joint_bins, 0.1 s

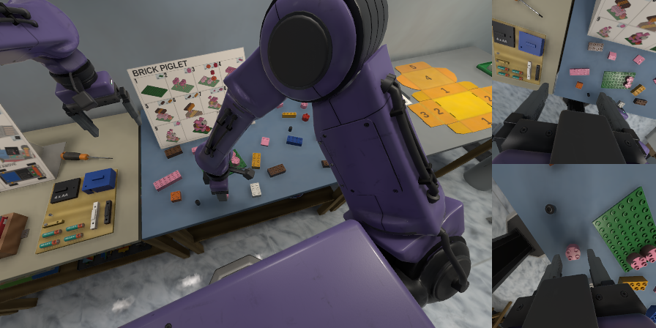R joints 140 -14 26 115 -9 -28 -21, 395 -59 47, 0 0 -100, 95 -33 0, 50. L joints 148 -3 14 79 18 -82 38, 561 146 282, 0 0 -100, 0 -100 0, 94. Torso joints 715. Base. Camera 114 -26 637, 50 -21 -84, -38 -92 0

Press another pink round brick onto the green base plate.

128 128 128 128 128 128 128 135 128 128 128 128 128 128 128 255 128 128 128 128
